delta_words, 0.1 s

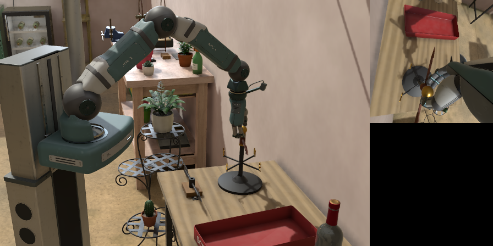R 222 659 1556, 27 80 54, -36 60 -71, 33, tips 15 23 124, 24 71 126, 6 71 125. Base. Camera 897, 0 38 93, 100 0 0

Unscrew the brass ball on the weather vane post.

R left 1 away 2 cw 21 close 1t500500500i500500500m500500500 B500500500
